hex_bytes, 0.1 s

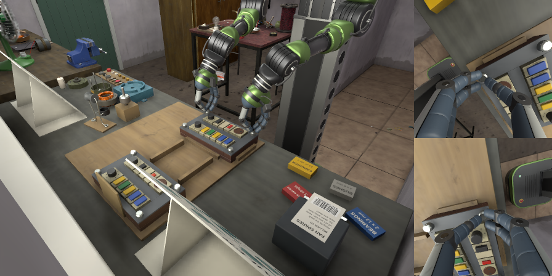R -13 481 867, 0 100 1, 79 -1 61, 4, tips 0 -11 145, 12 10 147, -12 11 146. L 144 481 718, 1 100 1, -98 1 -20, 5, tips 0 11 145, 12 -11 147, -12 -10 147. Base. Camera 558, -2 59 81, 100 3 0

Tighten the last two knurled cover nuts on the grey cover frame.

7FF7F8836800800800F7F800800800800800800800800800805807837800800800F6D800800800800800800800800800800800800
